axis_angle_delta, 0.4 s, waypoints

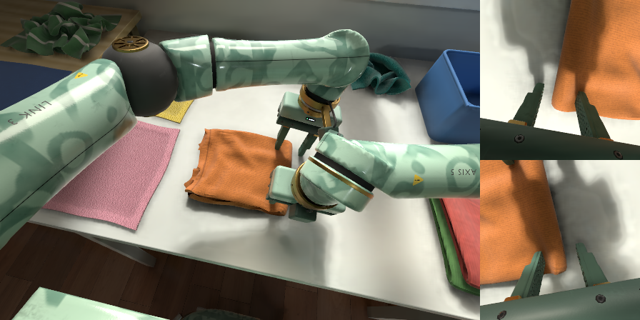R 407 -40 21, 20 15 -97, 1 -99 -16, 44. L 538 -36 22, -11 17 -98, 1 99 17, 44. Base. Head 12 57. Camera 215 14 447, 53 11 -84, 20 -98 0

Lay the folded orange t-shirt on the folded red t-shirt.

right position: 0.0 0.0 -0.5; rotation: -0.01 1.00 0.07 0.4; gripper: 4.7
left position: 0.0 0.0 -0.5; rotation: -0.94 -0.34 -0.01 0.1
base: 0.0 0.0 0.0
